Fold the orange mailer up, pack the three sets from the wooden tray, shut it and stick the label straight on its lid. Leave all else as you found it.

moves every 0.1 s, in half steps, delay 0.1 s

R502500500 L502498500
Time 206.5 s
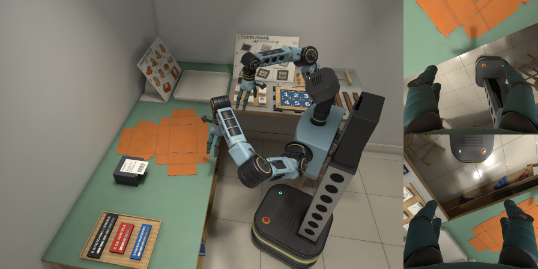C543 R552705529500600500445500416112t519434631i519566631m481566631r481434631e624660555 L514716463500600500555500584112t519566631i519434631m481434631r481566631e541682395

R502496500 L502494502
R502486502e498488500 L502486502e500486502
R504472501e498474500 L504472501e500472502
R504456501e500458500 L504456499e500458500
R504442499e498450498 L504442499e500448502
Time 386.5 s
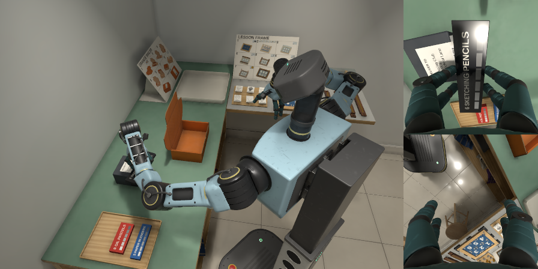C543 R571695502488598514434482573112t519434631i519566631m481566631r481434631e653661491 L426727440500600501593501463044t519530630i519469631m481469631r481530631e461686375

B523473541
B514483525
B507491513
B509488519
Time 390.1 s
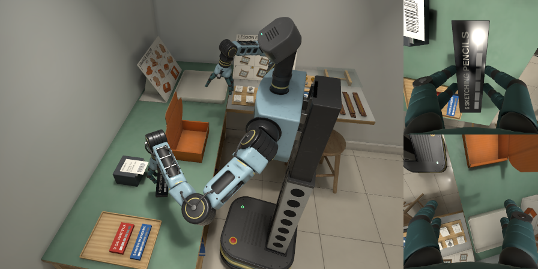C543 R518695548484598506407483533112t519434631i519566631m481566631r481434631e593661577 L455727426497600500600503504044t519530630i519469631m481469631r481530631e493687362

L615500619501514496500e457504569
L584500644501514496500e438502605
L561498661501512496500e429490633
L546498669500512498500e436488652
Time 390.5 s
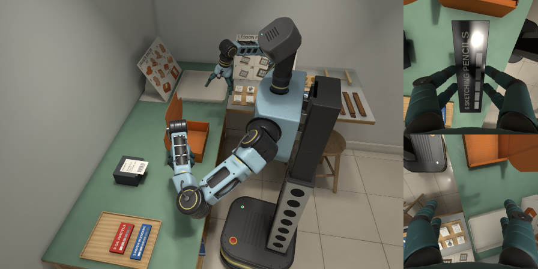C543 R518696548484598506407483533112t519434631i519566631m481566631r481434631e593662577 L473727444499600500600501497044t519530630i519469631m481469631r481530631e489688368

L538498672500512498500e450482662
L534498673500512500500e464476666
L530498674502510500500e481474668
L522498675502510502500
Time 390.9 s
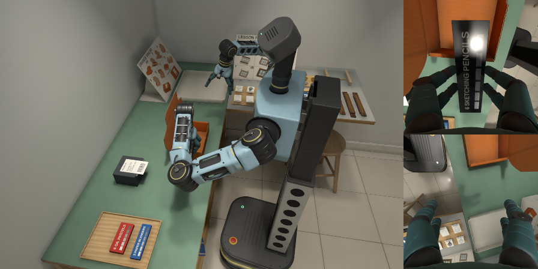C543 R518696548484598506407483533112t519434631i519566631m481566631r481434631e593661577 L479727471501600499600499490044t519530630i519469631m481469631r481530631e480685393

L504502673502512502500
L486506661502514502500
L484506617
L489502564
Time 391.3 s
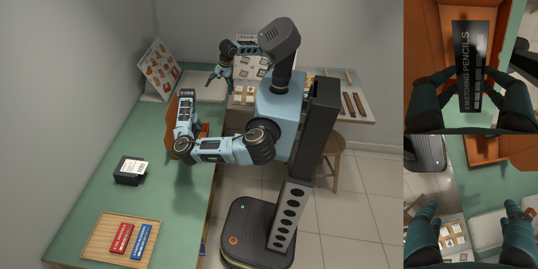C543 R518696548484598506407483533112t519434631i519566631m481566631r481434631e593662577 L479728498501600498599499484044t519530630i519469631m481469631r481530631e482681420

hold
hold
hold
hold
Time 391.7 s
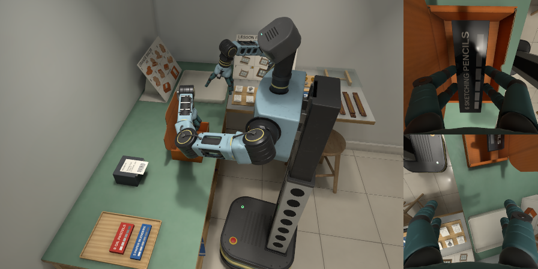C543 R518696548484598506407483533112t519434631i519566631m481566631r481434631e593662577 L478728504500600499598500483044t519530630i519469631m481469631r481530631e484680428

L502528500
L502556500
L502580498
L502588498
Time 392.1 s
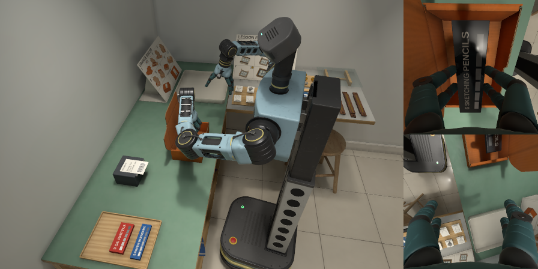C543 R518696548484598506407483533112t519434631i519566631m481566631r481434631e593662577 L478733504500600499598500483044t519530630i519469631m481469631r481530631e485681428

L502592498
L502590498
L502572498e515520504
L502550498502502502500
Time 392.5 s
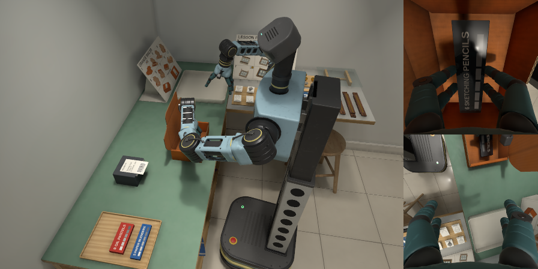C543 R518696548484598506407483533112t519434631i519566631m481566631r481434631e593662577 L478748504500600499598500482044t519530630i519469631m481469631r481530631e488686428

L502530498
L501518496t500494500i500512498m500511498r500489498
Lt500498500i500504500m500504500r500496500
L502502498500500500500t500501500i500499500m500499500r500501500
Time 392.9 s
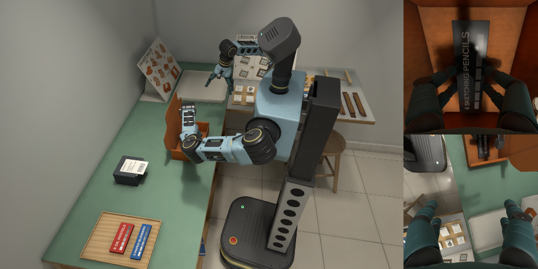C543 R518696548484598506407483533112t519434631i519566631m481566631r481434631e593662577 L478753504500600500598500482045t519530631i519469631m481469631r481530631e489688429

Lt500503500i500497500m500497500r500503500
Lt500505500i500495500m500495500r500505500
Lt500510500i500490500m500490500r500510500
Lt500508500i500493500m500492500r500508500
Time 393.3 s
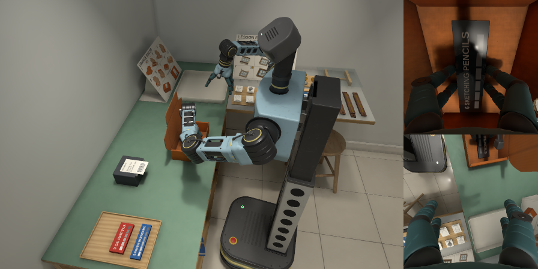C543 R518696548484598506407483533112t519434631i519566631m481566631r481434631e593662577 L478754504500600500598500482053t519535631i519465631m481465631r481534631e489688429

Lm500495500
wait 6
L501498496
hold
hold
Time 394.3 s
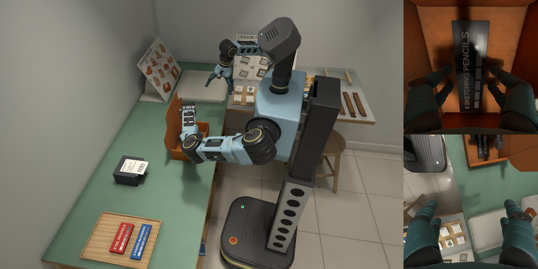C543 R518696548484598506407483533112t519434631i519566631m481566631r481434631e593662577 L479754504500600500598500482065t519541631i519459631m481459631r481541631e489688429

hold
L502462498
L500426498
L500396498
L501388496
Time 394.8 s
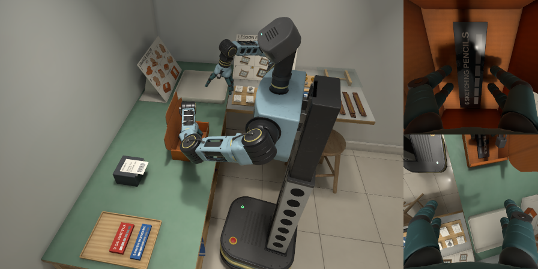C543 R518696548484598506407483533112t519434631i519566631m481566631r481434631e593662577 L478749504500600500598500482065t519541631i519459631m481459631r481541631e488687428

L501384496
L502388488i500499500r500501500e479456495
L511418448e472476455
L520452398500504500500e467500408
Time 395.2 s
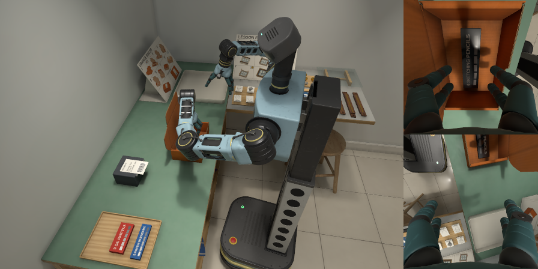C543 R518696548484598506407483533112t519434631i519566631m481566631r481434631e593661577 L478731504500600500598500482065t519541631i519459631m481459631r481541631e485681427

L515482357e468516367
L504496336500504498500e477520348
L490500328498504498500e488510340
L483502329e500500338
